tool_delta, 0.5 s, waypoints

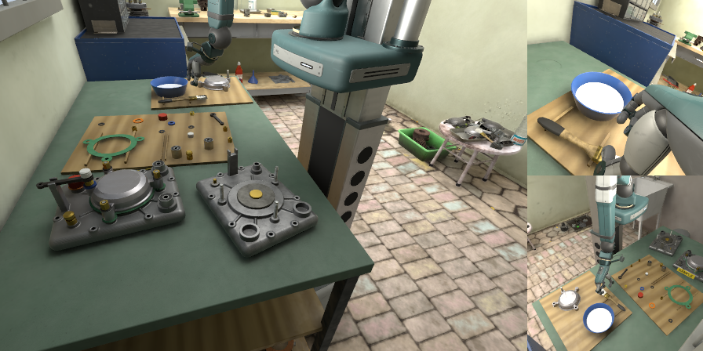R -265 370 1085, -34 93 -13, -43 -3 90, 24, tips 16 20 107, 16 74 108, 6 44 74. Base. Camera 1251, 3 59 81, 100 -6 0

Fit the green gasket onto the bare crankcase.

R517504445500498500499t500500500i500500500m500500500 B500500500
